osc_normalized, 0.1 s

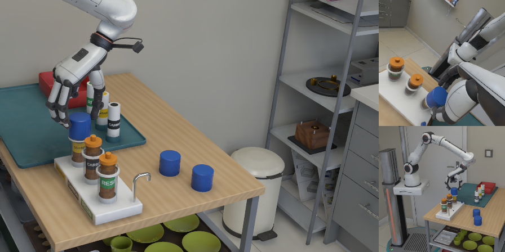R 508 -160 178, 0 -2 -100, -99 13 -1, 67, tips 21 22 176, 34 110 178, 9 110 178, -14 57 94, -30 55 84. Base. Camera -385 -1318 915, 67 58 -46, 68 -73 8

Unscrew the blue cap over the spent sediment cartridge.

[0.001, -0.004, -0.002, 0.003, 0.000, -0.306, 0.02, 0.000, 0.000, 0.000, 0.000, 0.000, 0.000, 0.000, 0.000, 0.000, 0.000, 0.000, 0.000, 0.000, 0.000, 0.000, 0.000, 0.000, 0.000]
